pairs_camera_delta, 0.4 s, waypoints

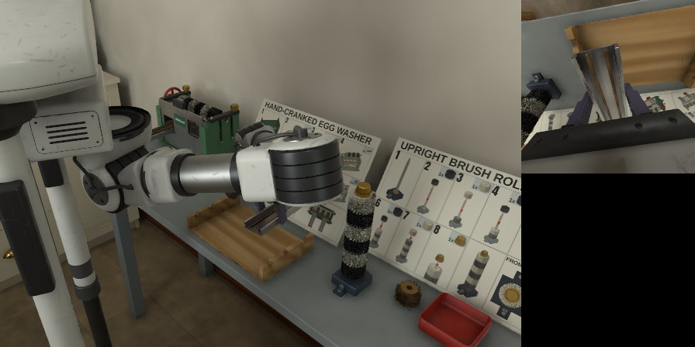R 28 98 1093, 19 75 63, -76 -29 58, 55. Base. Camera 1529, 0 -87 -49

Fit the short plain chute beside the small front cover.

position x=-94 y=-67 z=+93 rotation rx=+4.2 ry=-0.9 rz=+3.1 grip=-14 | base forward=+0 left=+0 turn_left=+0.0
